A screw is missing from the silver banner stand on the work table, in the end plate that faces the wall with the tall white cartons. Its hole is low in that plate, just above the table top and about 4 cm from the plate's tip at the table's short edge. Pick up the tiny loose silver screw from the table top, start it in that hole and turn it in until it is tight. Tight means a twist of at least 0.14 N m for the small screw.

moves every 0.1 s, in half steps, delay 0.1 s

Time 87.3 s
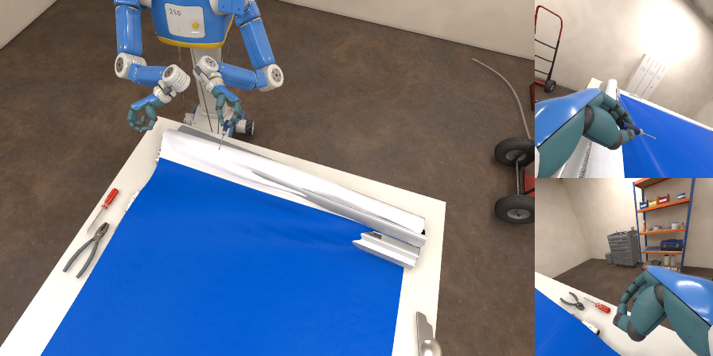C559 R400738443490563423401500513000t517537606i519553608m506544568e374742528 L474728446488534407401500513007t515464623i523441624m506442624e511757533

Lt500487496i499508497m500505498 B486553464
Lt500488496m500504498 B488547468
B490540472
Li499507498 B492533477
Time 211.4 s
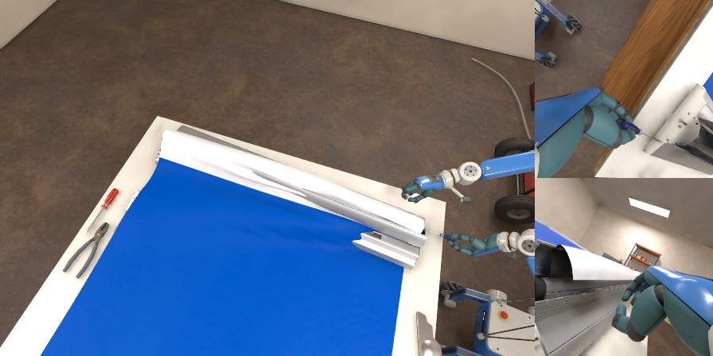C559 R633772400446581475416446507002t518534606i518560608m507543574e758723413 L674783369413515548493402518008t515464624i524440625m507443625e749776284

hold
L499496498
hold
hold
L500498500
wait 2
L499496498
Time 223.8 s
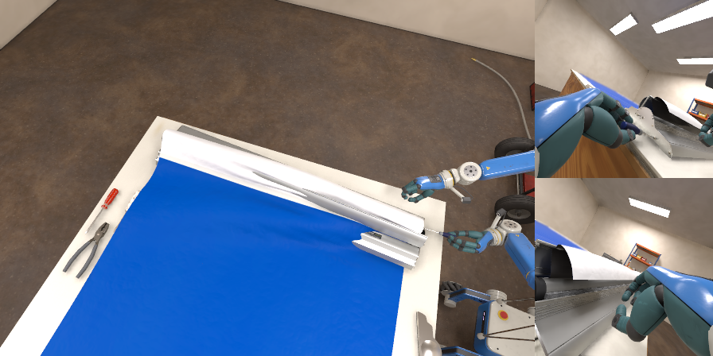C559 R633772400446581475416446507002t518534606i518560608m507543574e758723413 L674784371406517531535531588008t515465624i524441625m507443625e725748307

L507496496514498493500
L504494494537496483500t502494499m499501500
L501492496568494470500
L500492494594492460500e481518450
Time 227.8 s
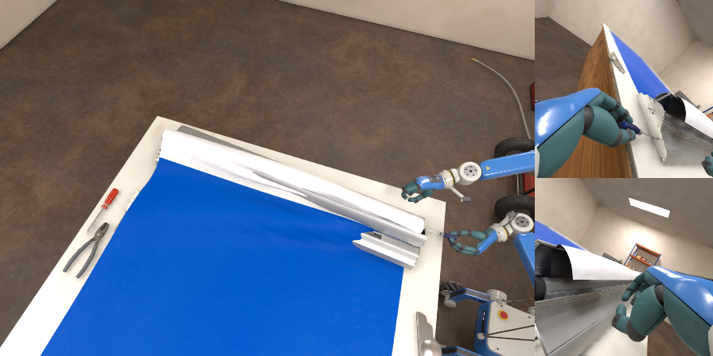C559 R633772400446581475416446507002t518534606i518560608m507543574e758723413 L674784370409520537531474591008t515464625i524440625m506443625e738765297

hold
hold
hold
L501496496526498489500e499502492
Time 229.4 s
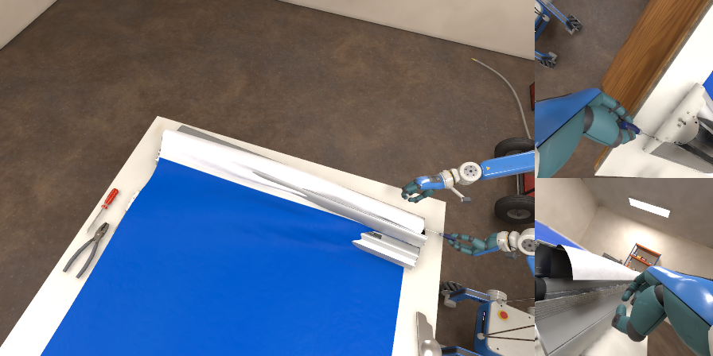C559 R633772400446581475416446507002t518534606i518560608m507543574e758723413 L674783369414515548493402518008t515464625i524440625m506443625e749775285

hold
hold
L502496499
hold
hold
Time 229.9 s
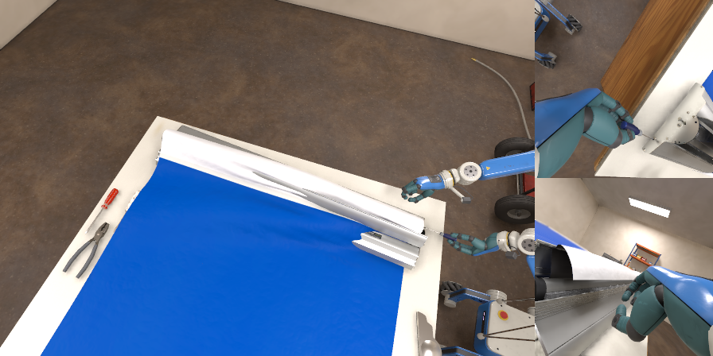C559 R633772400446581475416446507002t518534606i518560608m507543574e758723413 L674783369414515548493402519008t514464624i524441625m506443625e749775285

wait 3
L501498497
L502500495
L502502493
L500502494
hold
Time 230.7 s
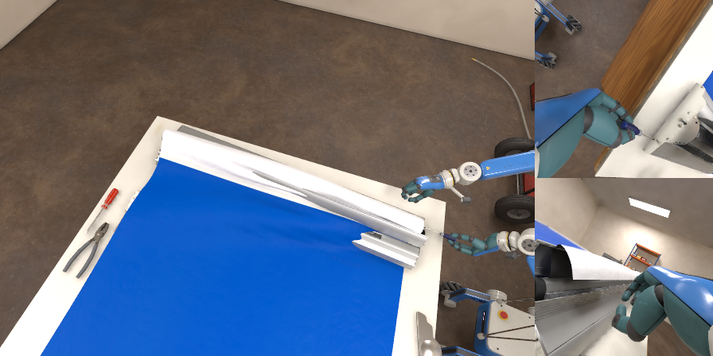C559 R633772400446581475416446507002t518534606i518560608m507543574e758723413 L674783369414515548493402519008t514464624i524441625m506443625e749775284

L501498496t502495498
hold
hold
hold
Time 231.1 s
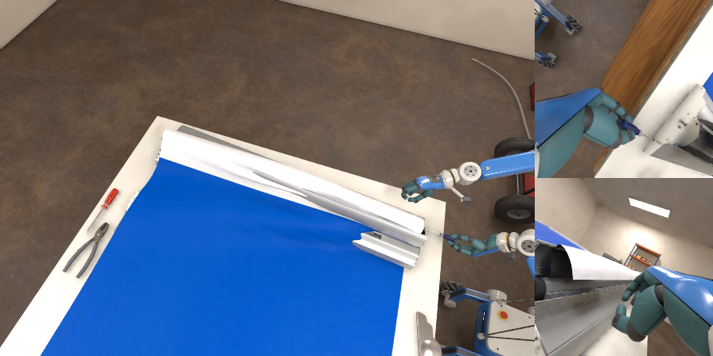C559 R633772400446581475416446507002t518534606i518560608m507543574e758723413 L674784369414515548493402519008t514464624i524441625m506443625e749776284

L501498497
L499500498
hold
hold
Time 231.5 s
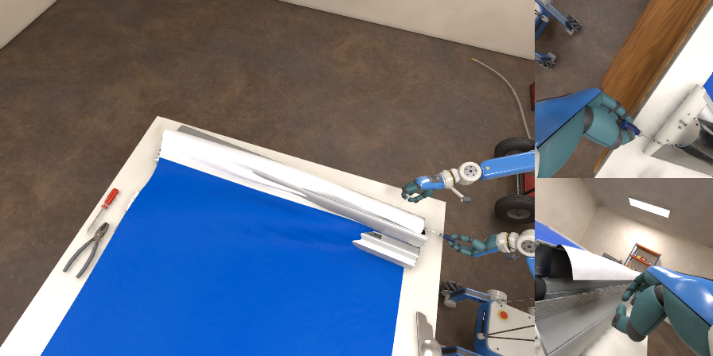C559 R633772400446581475416446507002t518534606i518560608m507543574e758723413 L674784369414516548493402519008t515464624i524441625m506443625e749776284

hold
L501498497
L501500497
hold
L502500499
hold
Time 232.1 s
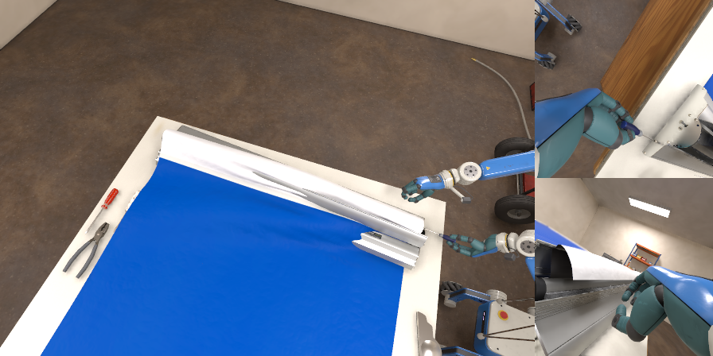C559 R633772400446581475416446507002t518534606i518560608m507543574e758723413 L673784368414515548493402519008t515464624i524441625m506443625e750776284

hold
hold
L499496498
L497496499
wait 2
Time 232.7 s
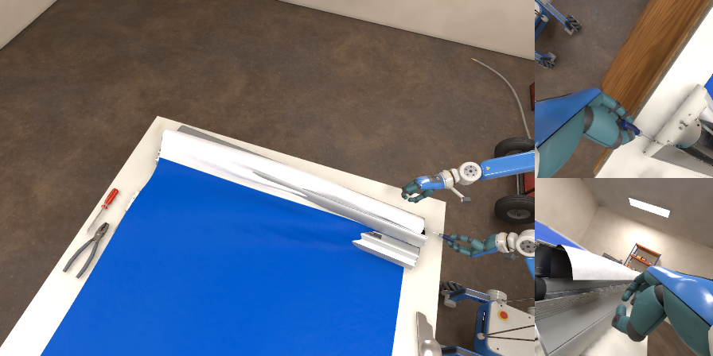C559 R633772400446581475416446507002t518534606i518560608m507543574e758723413 L673785369414516548493402519008t515464624i524441625m506443625e749776284

hold
hold
L501498497
hold
hold
L499498498
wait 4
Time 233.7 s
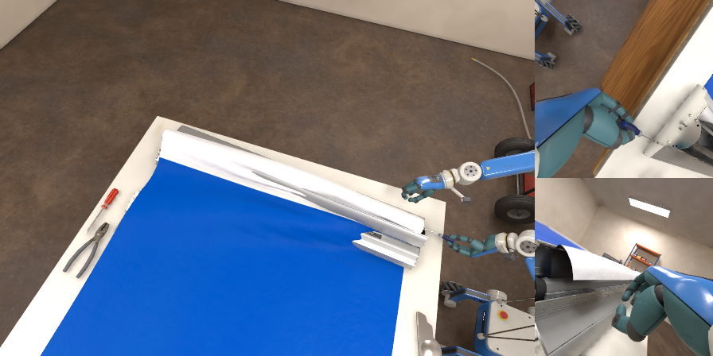C559 R633772400446581475416446507002t518534606i518560608m507543574e758723413 L673785368414515548493402519008t515464624i524441625m506443625e749776284

hold
L498496501
hold
hold
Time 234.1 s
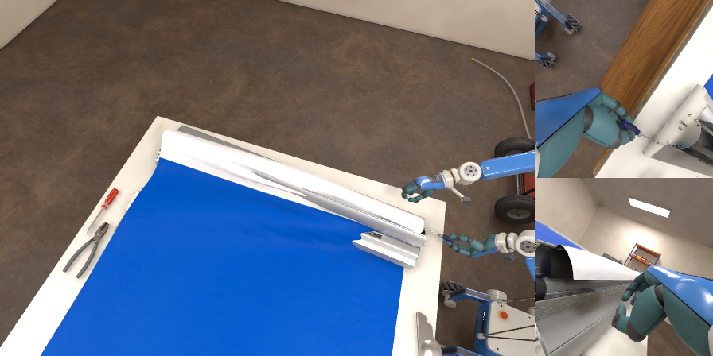C559 R633772400446581475416446507002t518534606i518560608m507543574e758723413 L673785369414515548493402519007t515464624i524441625m506443625e749776284

L499498498
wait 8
L501498497
hold
hold
hold
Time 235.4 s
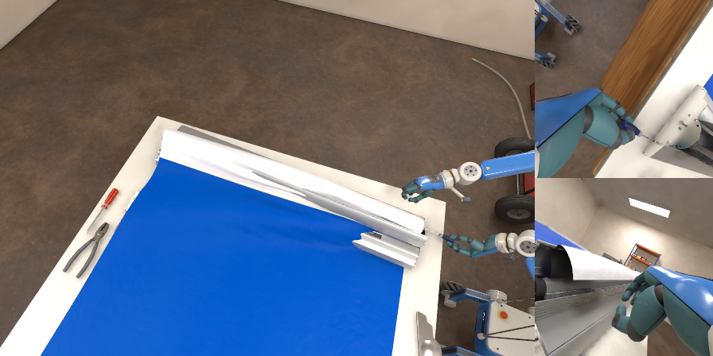C559 R633772400446581475416446507002t518534606i518560608m507543574e758723413 L673785368414515548493402519008t515464624i524441625m506443625e749776284

hold
hold
L501498497
hold
L501496496
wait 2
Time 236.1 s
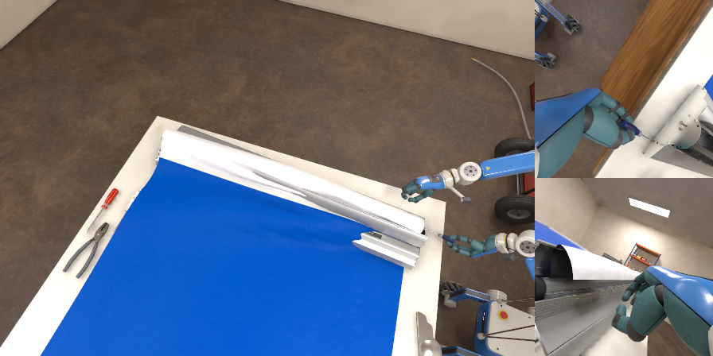C559 R633772400446581475416446507002t518534606i518560608m507543574e758723413 L673785368414515548493402519008t515464624i524441626m506443625e750776284

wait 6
L501496497
hold
hold
hold
L502496499
hold
L500494500
L499496498
L499496498
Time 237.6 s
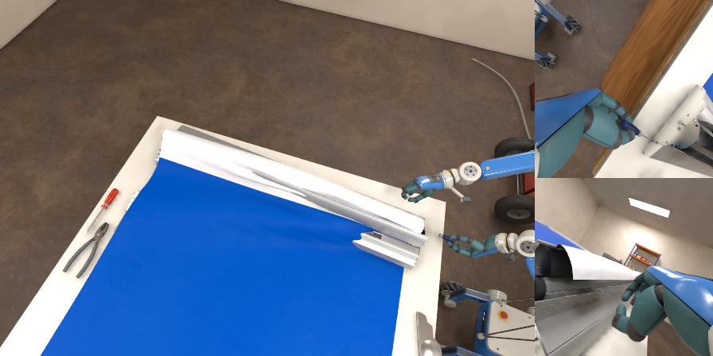C559 R633772400446581475416446507002t518534606i518560608m507543574e758723413 L673784368414515548493402519008t515464624i524441625m506443625e749776284

hold
hold
hold
L501498497
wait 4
L499496498
hold
hold
L499498498
hold
hold
L501498497t503492498i498507497m500503498
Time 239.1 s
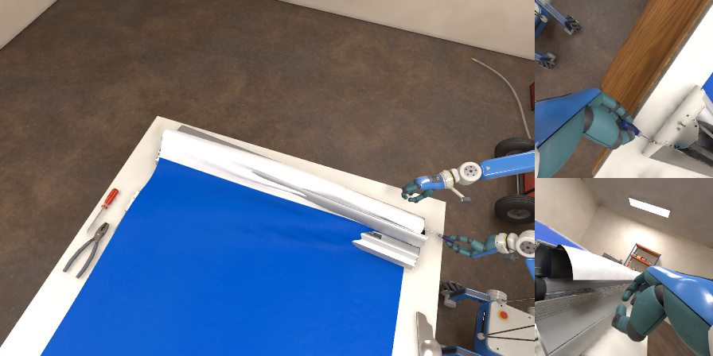C559 R633772400446581475416446507002t518534606i518560608m507543574e758723413 L673784368414515548493402519008t515464624i524441625m506443625e749776284

L505498496t503489497i498509497m500504498
hold
hold
hold
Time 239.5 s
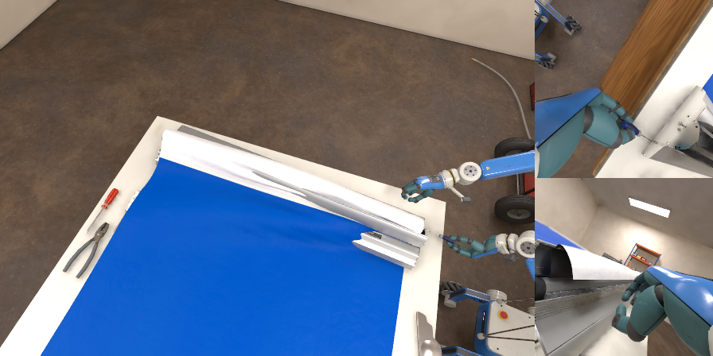C559 R633772400446581475416446507002t518534606i518560608m507543574e758723413 L673784368414516548493402519007t515464624i524441625m506444625e750776283

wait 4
L503496501501496502500e490496501
L506496504501492504500e485494505
L504496507501488504500e484492508
L504498507501488504500e487492511
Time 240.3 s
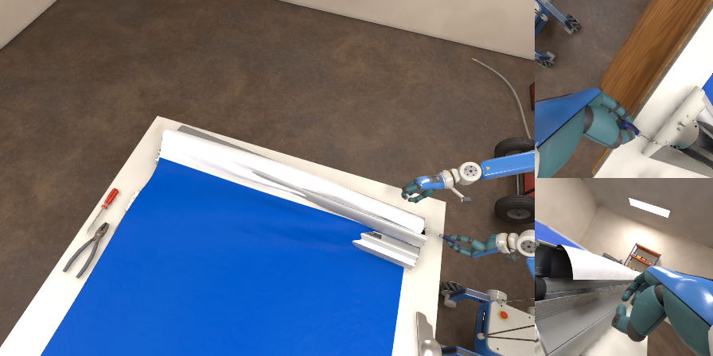C559 R633772400446581475416446507002t518534606i518560608m507543574e758723413 L673784368412514546493402518007t515464624i524441625m506444625e749775284

L502496506e491492510
L503498501t502490497m500502499
hold
hold
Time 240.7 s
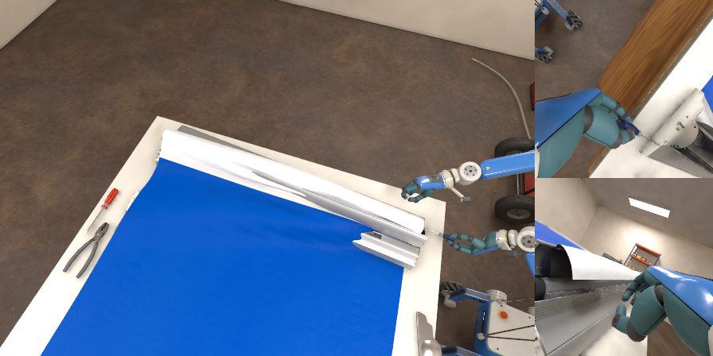C559 R633772400446581475416446507002t518534606i518560608m507543574e758723413 L674784369410513541494402517007t515464624i524441625m506444625e747774285

hold
L499498498
hold
hold
L499496498
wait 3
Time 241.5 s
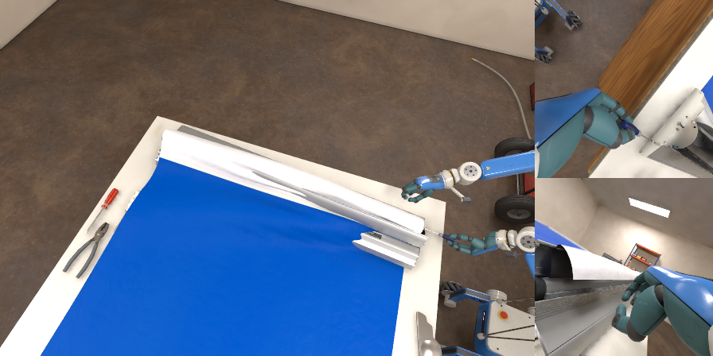C559 R633772400446581475416446507002t518534606i518560608m507543574e758723413 L673784369410513541494402517007t515464624i524441625m506444625e747774285

L500498500
L498498501
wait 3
L499496498480502509500
L500496500454504520500
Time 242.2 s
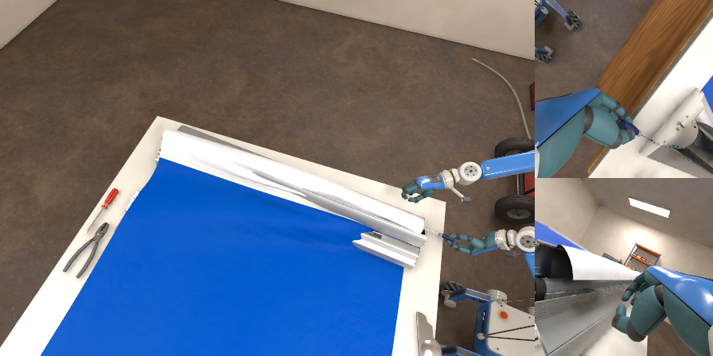C559 R633772400446581475416446507002t518534606i518560608m507543574e758723413 L673784369410513541494402517007t515464624i524441625m506444625e747774285

L498496501421508533500e457468534
L499498503397510544500
L498498501382510551500e453454548
L500498500379512554500
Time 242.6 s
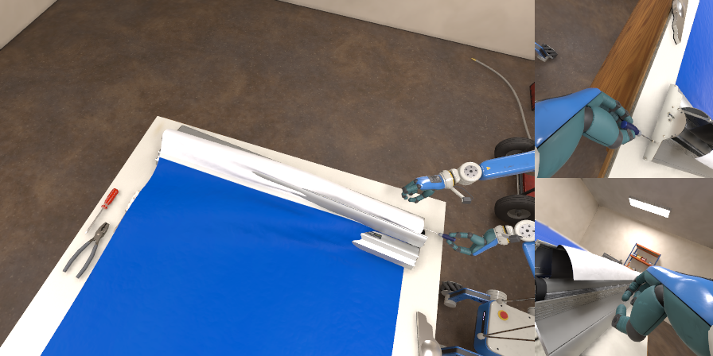C559 R633772400446581475416446507002t518534606i518560608m507543574e758723413 L673784370409514539513420558007t515464624i524441625m506444625e741769290

L497496499379512554500m500501500e470460542
L497498499378512552500
L497496499380510551500e484472527
L499500498378510552500
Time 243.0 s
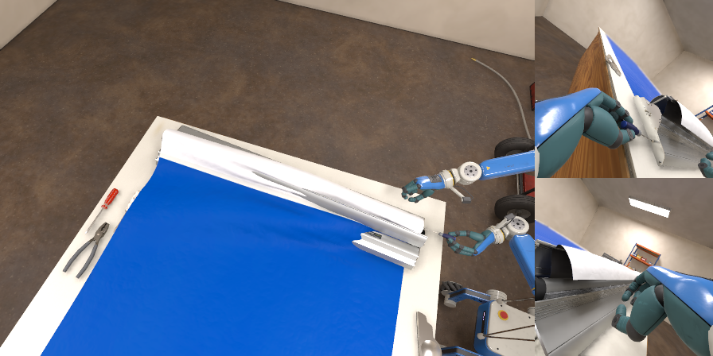C559 R633772400446580475416446507002t518534606i518560608m507543574e758723413 L673784370408512536536493593007t515464624i524441625m506444625e735762298

L497498499381512553500e476484498
L497500497378512552500
L496498495380512551500
L497500497380510551500t502491498
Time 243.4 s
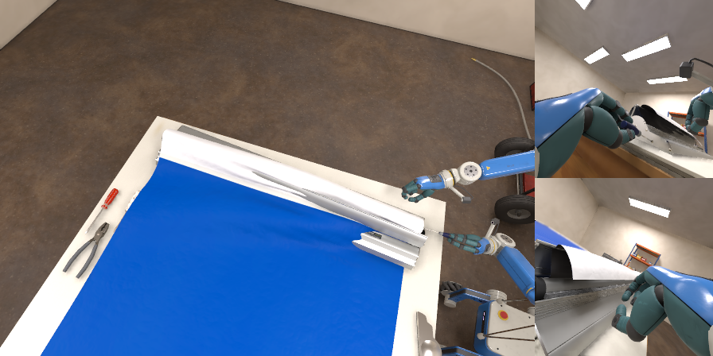C559 R633772400446580475416446507002t518534606i518560608m507543574e758723413 L673784370407508535530572563007t515464624i524441625m506444625e731759298

L497502497388510549500
L497502497397510544500
L497502497419508534500t501492497i499507497
L497498497439506525500t501493498i499506498
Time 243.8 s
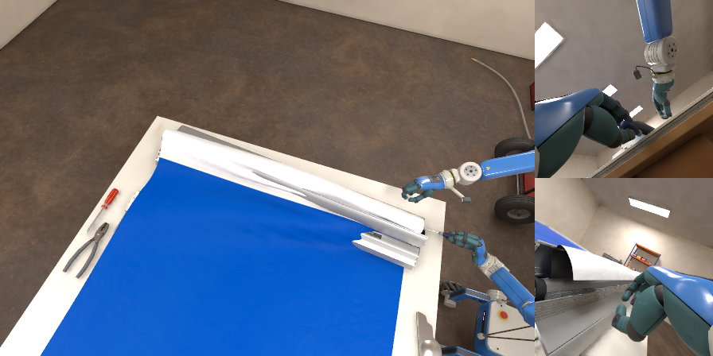C559 R633772400446580475416446507002t518534606i518560608m507543574e758723413 L673784370407505536503600495007t515464624i524441625m506444625e719755286

L497498499465504514500m500501500
Lt502492498i498507498
Li498508497m500502499
L497500499500500500500
